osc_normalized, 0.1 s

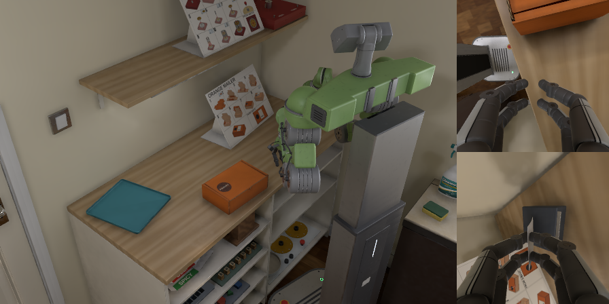R 645 -369 158, 59 -10 -80, -79 13 -60, 0, tips 19 -10 145, 18 0 143, -18 0 143, -18 -10 145. L 363 4 73, 0 0 -100, 100 -6 0, 16, tips 18 16 147, 18 -16 146, -18 -15 146, -18 15 146. Base. Camera -868 1190 1357, 66 -47 -58, -58 -81 0

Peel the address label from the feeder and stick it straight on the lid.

[0.024, -0.005, 0.055, -0.002, -0.011, 0.000, 1.00, 0.000, 0.000, 0.000, 0.000, 0.000, 0.000, 0.000, 0.000, 0.000, 0.000, 0.000, 0.000, 0.000, 0.000, 0.000, 0.000, 0.000, 0.000, 0.74, 0.000, 0.000, 0.000, 0.000, 0.000, 0.000, 0.000, 0.000, 0.000, 0.000, 0.000, 0.000, 0.000, 0.000, 0.000]
